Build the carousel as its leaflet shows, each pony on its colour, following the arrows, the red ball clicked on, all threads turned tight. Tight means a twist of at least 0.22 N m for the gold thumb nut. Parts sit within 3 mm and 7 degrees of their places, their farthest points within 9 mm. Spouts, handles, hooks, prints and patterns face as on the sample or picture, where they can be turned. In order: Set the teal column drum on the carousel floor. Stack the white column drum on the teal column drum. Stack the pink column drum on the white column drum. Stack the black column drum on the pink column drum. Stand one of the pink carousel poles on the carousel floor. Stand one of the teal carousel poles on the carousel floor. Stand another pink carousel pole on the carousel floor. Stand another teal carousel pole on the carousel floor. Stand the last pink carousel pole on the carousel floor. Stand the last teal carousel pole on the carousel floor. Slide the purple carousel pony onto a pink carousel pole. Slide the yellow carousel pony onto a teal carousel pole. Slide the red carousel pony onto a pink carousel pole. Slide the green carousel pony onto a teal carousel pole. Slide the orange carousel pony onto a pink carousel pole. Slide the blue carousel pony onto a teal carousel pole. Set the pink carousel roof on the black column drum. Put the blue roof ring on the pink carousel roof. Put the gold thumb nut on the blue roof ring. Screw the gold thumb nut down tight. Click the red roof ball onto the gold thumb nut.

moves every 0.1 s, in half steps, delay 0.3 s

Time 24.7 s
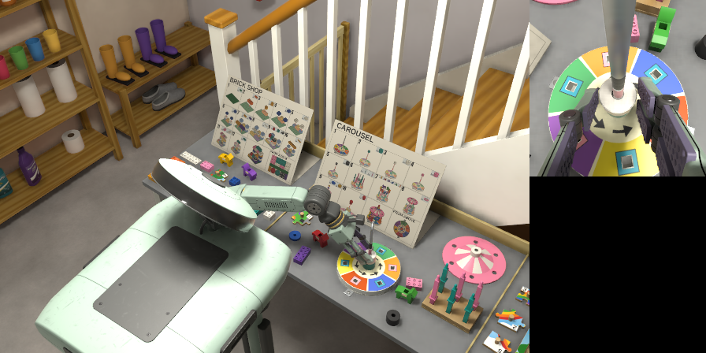C542 R555836534561577479468500405050e433812570

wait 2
R493490504
R481476506
R464452513
R452438516
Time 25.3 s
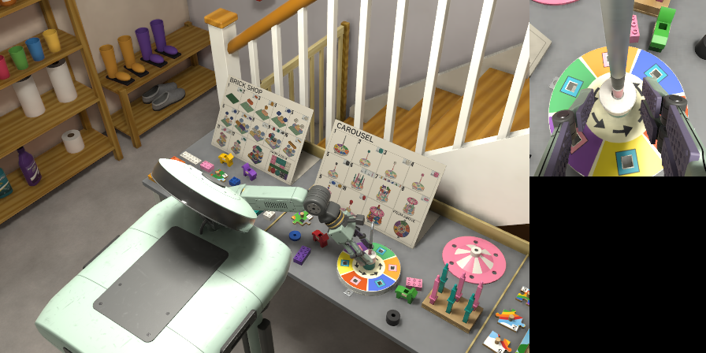C542 R554836534561577480468501405052e432812569

R460438514
R473448516500500500508
R472470532
R462488553
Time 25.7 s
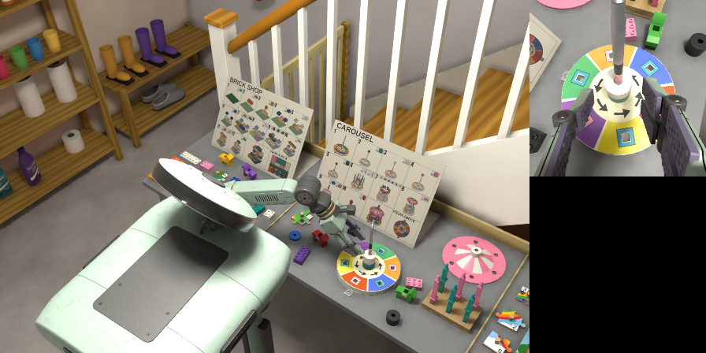C542 R545823537561577480468501405052e425808567

R446502574
R436510586498500500500
R431514594
R431516594
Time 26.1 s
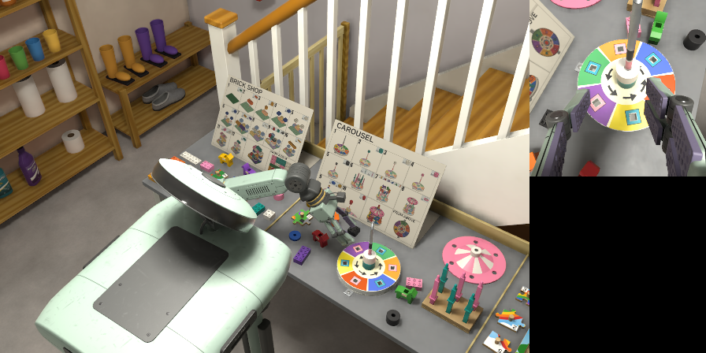C542 R536821549561576480468501405060e418810563

R435516593
R434518595
R432520595
R432520595
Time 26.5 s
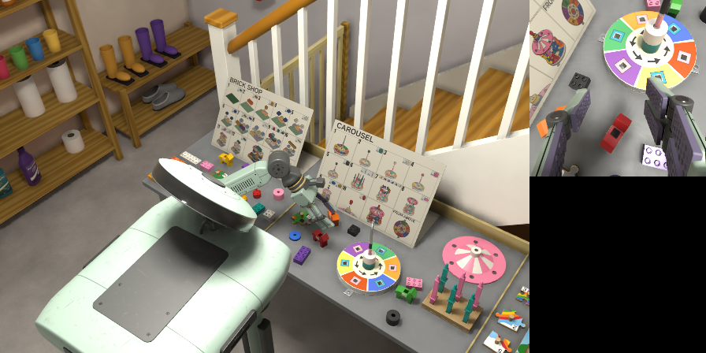C542 R524823566561576479468500405060e409818556

R433518593
R435518591
R435518593
R434520595
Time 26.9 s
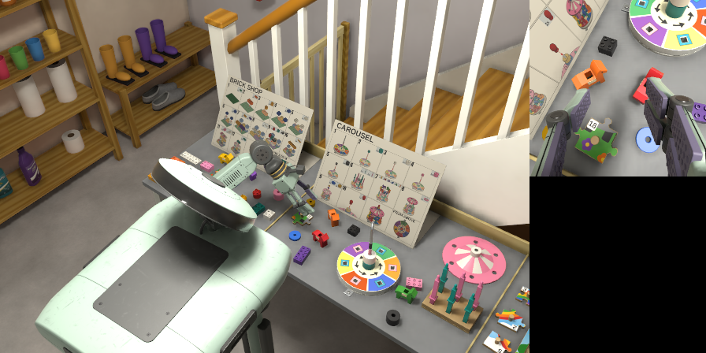C542 R510827586561576479467500405060e406821553

R434522595
R435526591
R440530586
R448536576
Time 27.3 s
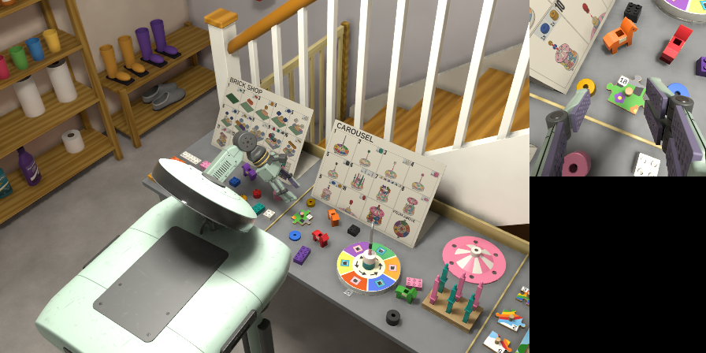C542 R495831606562576479467500405060e406821554

R464534554
R482530530
R494516511
hold
